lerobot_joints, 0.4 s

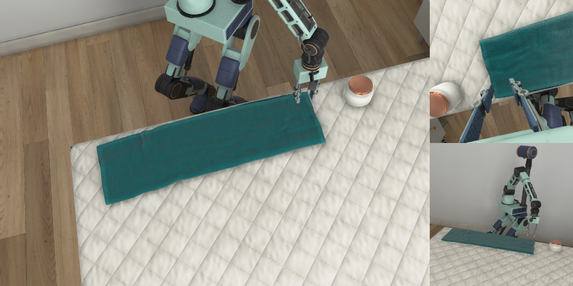R joints -67 43 15 96 -15 43 46, 135 517 740, 0 0 -100, 70 -71 0, 43. Torso joints 236. Camera 1014 790 2039, -37 -31 -88, -52 85 -8
{"j1.pos": -67.5, "j2.pos": 43.0, "j3.pos": 15.3, "j4.pos": 95.6, "j5.pos": -15.3, "j6.pos": 43.3, "j7.pos": 45.6, "grip.pos": 31, "t1.pos": 236.0}

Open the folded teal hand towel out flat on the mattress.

{"j1.pos": -71.4, "j2.pos": 43.5, "j3.pos": 13.5, "j4.pos": 103.9, "j5.pos": -16.7, "j6.pos": 34.5, "j7.pos": 50.7, "grip.pos": 32, "t1.pos": 235.9}
